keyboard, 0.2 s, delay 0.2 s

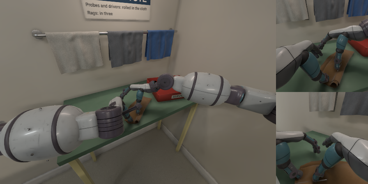R -54 392 475, -47 84 -26, -73 -21 65, 119, tips 22 -16 151, 30 128 154, 5 130 155. L -67 403 419, 29 85 43, 52 24 -82, 85, tips 22 -5 153, 30 -110 154, 6 -111 154. Base. Head -17 33. Camera 437, 0 54 84, 100 0 0

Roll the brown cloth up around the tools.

R> f1 w2 thumb -1 -1 0 L> z4
